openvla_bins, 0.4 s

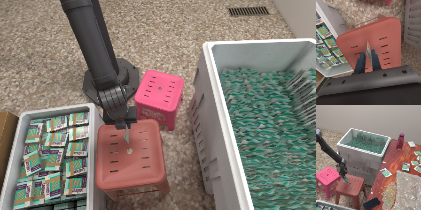R -129 83 686, 0 48 88, 100 -6 4, 19. Camera 1193, 0 -47 -88

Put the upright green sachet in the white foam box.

128 128 127 128 128 128 14
